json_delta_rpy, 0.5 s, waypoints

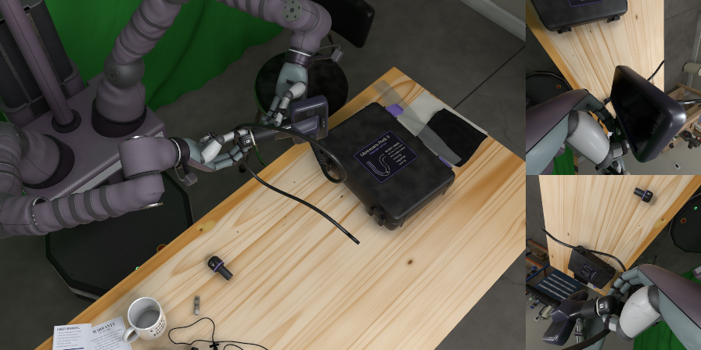R 591 192 407, 16 99 6, 0 6 -100, 23, tips 14 29 139, 24 70 139, 6 64 139, -9 36 58, -23 35 52. L 621 265 411, 31 -95 -5, -12 -10 99, 27, tips 23 -23 139, 14 -65 142, 2 -64 141, -12 -50 134, -27 -57 121. Camera 1139 -265 1428, -37 35 -86, 68 73 1

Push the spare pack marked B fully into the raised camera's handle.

{"right": {"position": {"x": -2.5, "y": -1.9, "z": -3.9}, "rotation": {"roll": -0.1, "pitch": 0.1, "yaw": 0.5}, "grip": 0.07, "thumb": {"thumb_x": 6.2, "thumb_y": 45.0, "thumb_z": -23.1}, "index": {"index_x": -3.4, "index_y": -25.6, "index_z": -9.0}, "middle": {"middle_x": 0.3, "middle_y": -14.3, "middle_z": -6.3}, "ring": {"ring_x": 0.0, "ring_y": 0.1, "ring_z": 0.0}, "little": {"little_x": 0.2, "little_y": -0.4, "little_z": 0.1}}, "left": {"position": {"x": 0.7, "y": -0.4, "z": 3.6}, "rotation": {"roll": -1.0, "pitch": -0.2, "yaw": 0.3}, "grip": 0.11, "thumb": {"thumb_x": -1.4, "thumb_y": -43.6, "thumb_z": -18.9}, "index": {"index_x": 5.4, "index_y": 34.2, "index_z": -14.5}, "middle": {"middle_x": 2.0, "middle_y": 20.0, "middle_z": -8.0}, "ring": {"ring_x": 0.0, "ring_y": -0.2, "ring_z": 0.1}}}
